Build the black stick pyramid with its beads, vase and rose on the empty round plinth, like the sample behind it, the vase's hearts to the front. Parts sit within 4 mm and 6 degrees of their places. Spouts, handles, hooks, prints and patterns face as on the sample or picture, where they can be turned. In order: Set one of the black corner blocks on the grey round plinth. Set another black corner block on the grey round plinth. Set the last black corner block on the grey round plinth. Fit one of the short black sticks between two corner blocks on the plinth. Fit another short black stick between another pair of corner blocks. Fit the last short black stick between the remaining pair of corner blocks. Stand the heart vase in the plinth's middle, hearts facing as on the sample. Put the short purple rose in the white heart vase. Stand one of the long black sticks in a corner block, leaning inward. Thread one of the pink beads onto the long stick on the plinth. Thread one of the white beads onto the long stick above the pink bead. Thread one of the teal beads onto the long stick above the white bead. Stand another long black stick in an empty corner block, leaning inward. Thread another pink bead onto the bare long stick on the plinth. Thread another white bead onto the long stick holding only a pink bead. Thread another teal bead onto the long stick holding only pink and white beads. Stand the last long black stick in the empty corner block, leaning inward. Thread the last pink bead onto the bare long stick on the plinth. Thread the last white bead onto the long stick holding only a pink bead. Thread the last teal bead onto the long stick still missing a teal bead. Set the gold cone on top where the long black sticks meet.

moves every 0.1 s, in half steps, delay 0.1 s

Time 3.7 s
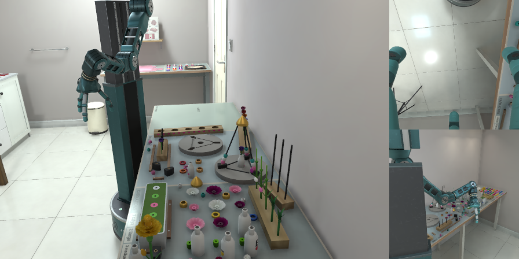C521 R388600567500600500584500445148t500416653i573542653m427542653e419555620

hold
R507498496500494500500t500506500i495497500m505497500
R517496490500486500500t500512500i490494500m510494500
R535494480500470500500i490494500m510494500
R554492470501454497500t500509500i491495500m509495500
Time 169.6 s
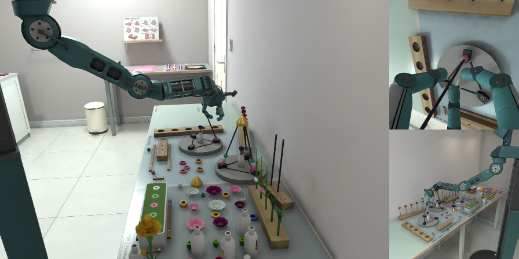C521 R524614584510590542452542423024t500479652i518510652m482510653e448562523

R500478500e503462501
hold
hold
hold
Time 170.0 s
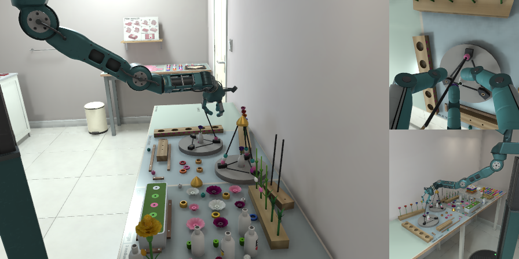C521 R524610584510590542452542423024t500479652i518510652m482510653e448555523

hold
hold
R494500494497494495500t500498500i502501500m498501500
R490502487496484489500
R485506477491472480500
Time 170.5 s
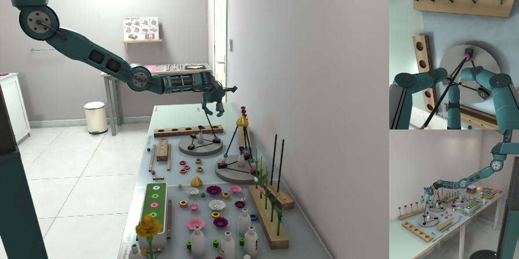C521 R524610583511590542454542422025t500479652i518510652m482511653e448556523

R479506471489462472500
R471508468489456467500
R466510468488454466500
R463512475488452466500
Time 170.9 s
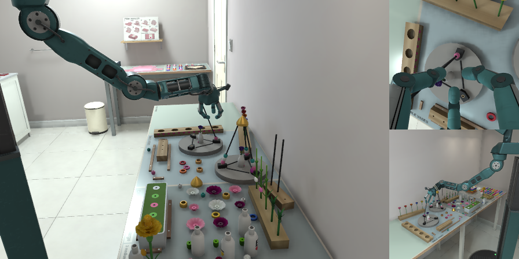C521 R519612578519590539485541410028t500477652i519511652m480511653e443563519

R460514481488452466500
R456514490488454466500
R452514497486454467500
R449514503487452468500
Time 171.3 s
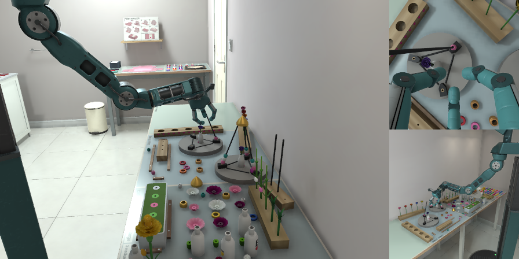C521 R511615573529588538527531409028t500477652i519511652m480511653e435571515

R447516507489452467500
R446516510489452465500
R443514513489454465500
R442514514489454467500
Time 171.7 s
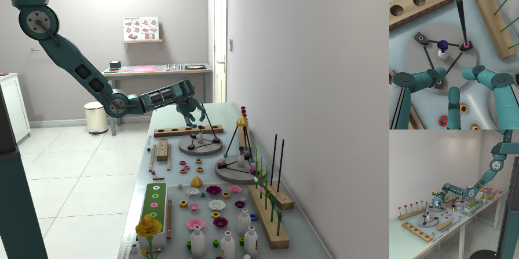C521 R499618575537583542564511424028t500477652i519511652m480511653e427577515

R441514513489452467500
R442512512489452467500
R441510510489452467500
R442508507490452466500
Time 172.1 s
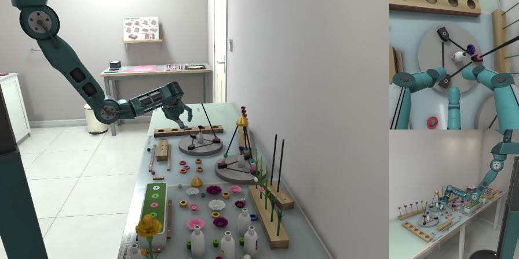C521 R486620578541576550586486451028t500477652i519511652m480511653e418582514

R440508508491452468500
R439506506490452469500
R438504505489450467500
R440504504490450466500
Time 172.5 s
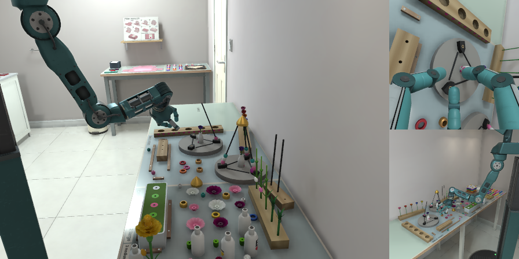C521 R473622580540570559591461486028t500477652i519511652m480511653e409586513

R440502504491450468500
R439498502490450469500
R438498500490452469500
R440498499491452468500
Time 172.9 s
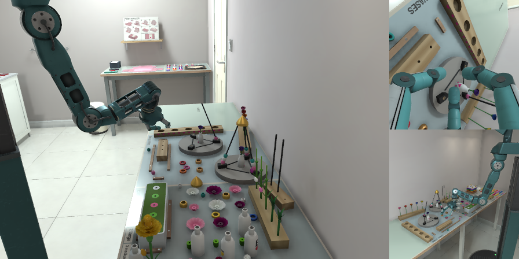C521 R460622580532566568577440522028t500477652i519511652m480511653e400589510

R439496498490450469500
R440492495490450469500
R440490495491450471500
R441490492491450471500
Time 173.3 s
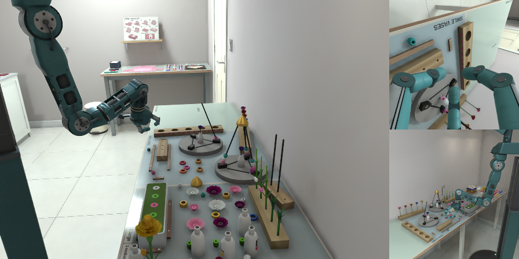C521 R446621580522565573546427551028t500477652i519511652m480511653e393590507

R442488491491450471500
R442486491491450471500
R442486491491450471500
R443486488491450471500
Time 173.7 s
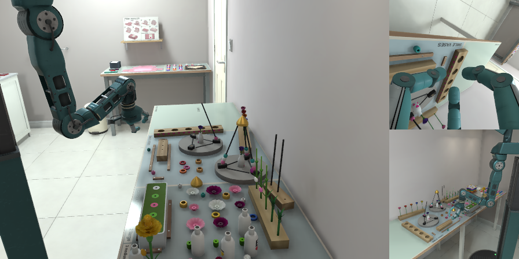C521 R433619578508567574507426567028t500477652i519511652m480511653e387591503

R449486487492454473500
R463488491493464479500
R476492495495478487500
R487496498497490495500
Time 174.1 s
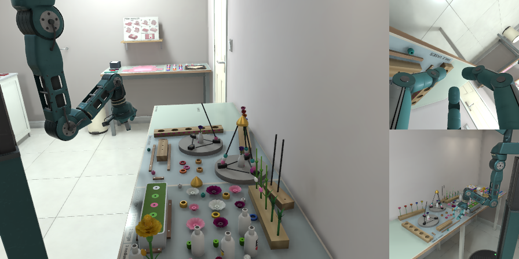C521 R422616576498571570470433568028t500477652i519511652m480511653e383591499

hold
hold
hold
B498500495
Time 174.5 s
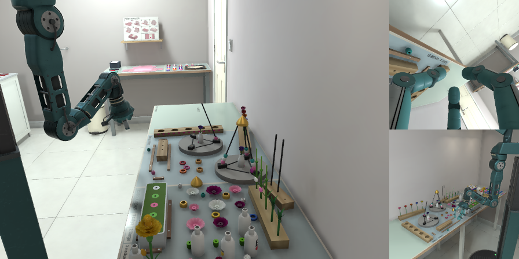C521 R420615575496572569465434567028t500477652i519511652m480511653e382591498

B494500487
B490500477
R499498498 B486500468
B482501460
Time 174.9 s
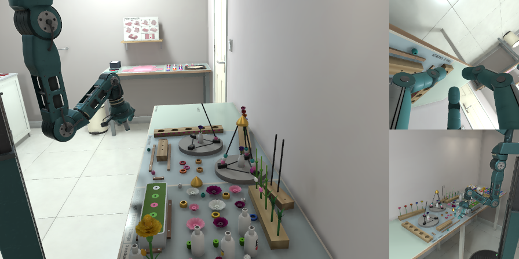C521 R422615571500572569469434569028t500477652i519511652m480511653e381591497

R501500497 B479501452
B476501446
B473502439
B471502432
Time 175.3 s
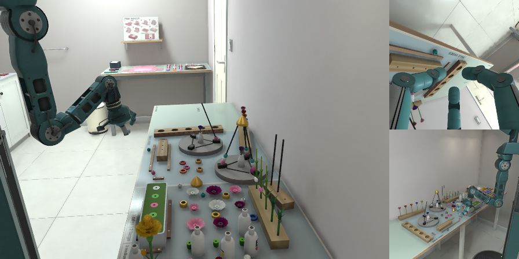C521 R425615557510572568479434572028t500477652i519511652m480511653e374591490

B469502429
B467502426
B465503422
B464503419
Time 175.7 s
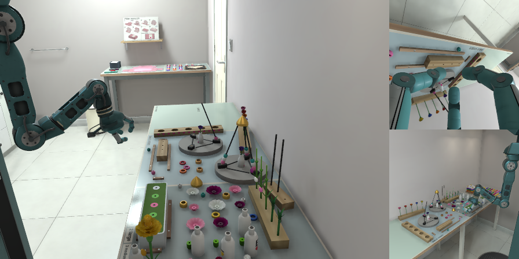C521 R427615535525572565496434575028t500477652i519511652m480511653e362591482

B464503420
B465503421
R500500500 B466503422
B466503425
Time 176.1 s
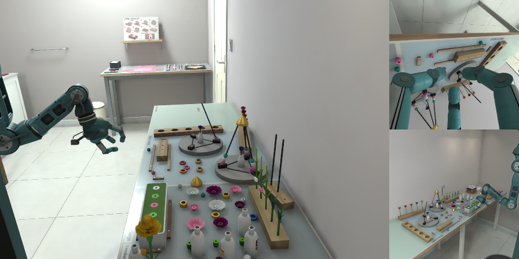C521 R422615512540572556515434574028t500477652i519511652m480511653e347591476

B468502429
B470502434
B472502438
B475502444
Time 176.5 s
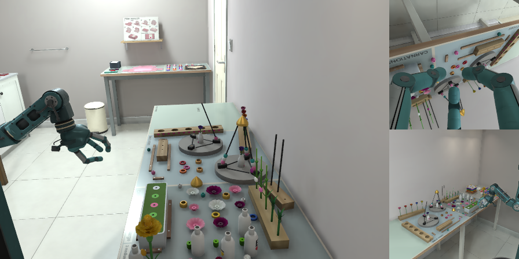C521 R414615493551572546530434569028t500477652i519511652m480511653e332591475

R501500502 B479502451
B482501459
B485501467
R503500501 B489501475
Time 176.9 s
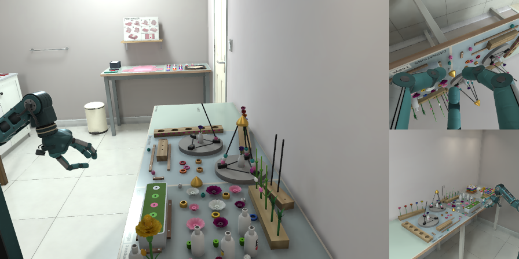C521 R406615482557572539540434564028t500477652i519511652m480511653e322591475

B493501483
R503502501
R503502501 B503501498
B511501500
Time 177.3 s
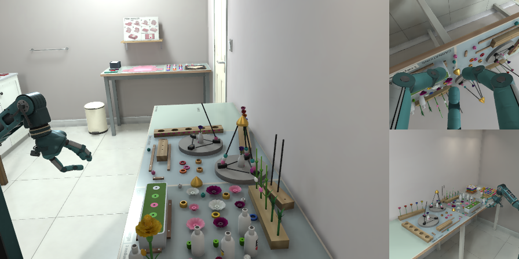C521 R403615480559572536542434562028t500477652i519511652m480511653e318591476

B519501499
B526501497
B533500496
B540500496
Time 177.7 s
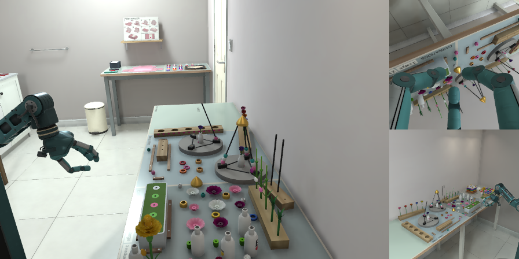C521 R412615477559572537541434563028t500477652i519511652m480511653e325591473

B546500498
B552500500
B557500500
B562500501
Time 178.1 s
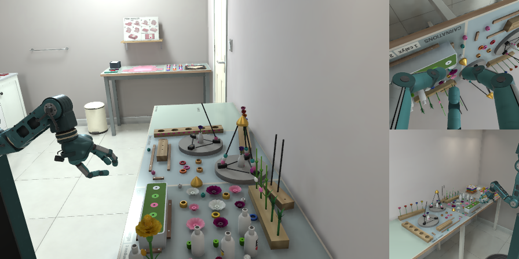C521 R430615468558572537541434563028t500477652i519511652m480511653e342591464

B565500501
B568500502
B569500502
B570500503
